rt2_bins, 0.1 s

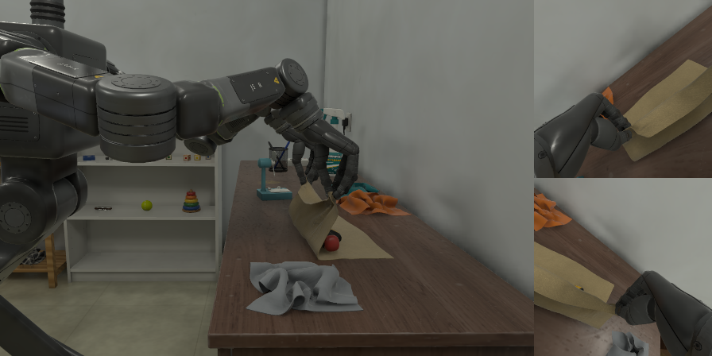R 595 -167 936, 0 0 -100, 100 2 0, 0, tips 14 39 125, 19 47 124, 3 50 126, -13 47 122, -28 49 110. L 580 70 911, 0 0 -100, -100 -2 0, 0, tips 15 -34 125, 21 -48 125, 5 -49 126, -13 -47 122, -27 -49 109. Base. Camera 429 -964 1108, 5 98 -18, 100 -4 1

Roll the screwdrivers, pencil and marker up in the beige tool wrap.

0 132 128 125 128 128 129 255 128 128 128 128 128 128 128 128 128 128 128 128 128 128 128 130 128 126 128 128 129 255 128 128 128 128 128 128 128 128 128 128 128 128 128 128 128 128 128 128
